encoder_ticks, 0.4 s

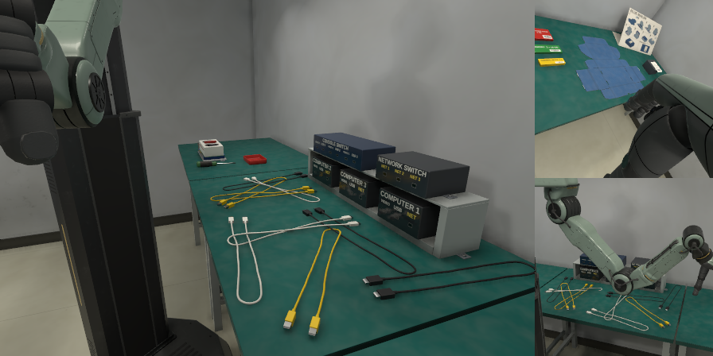R joints 42 43 95 25 -107 -28, 615 -359 1199, 0 0 -100, 100 0 0, 115, tips 19 -13 148, 27 125 149, 5 126 150, -16 126 145. Torso joints 758. Base. Camera 824 -386 1211, -59 75 -30, 79 61 -2
2530,2534,3130,2334,830,1728,115,19,-13,148,27,125,149,5,126,150,-16,126,145,758,0,0,2048

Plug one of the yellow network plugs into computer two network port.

2528,2533,3132,2332,830,1729,115,19,-13,148,27,125,149,5,126,150,-16,126,145,758,0,0,2131
